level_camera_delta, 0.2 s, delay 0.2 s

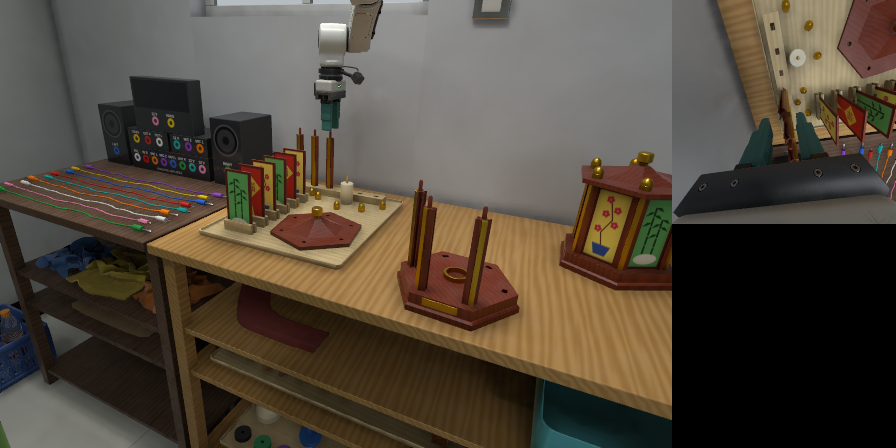R -11 203 1203, 0 100 0, -43 0 -90, 34. Base. Camera 415, 1 39 92, 100 -3 0

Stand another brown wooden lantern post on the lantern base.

R500551500
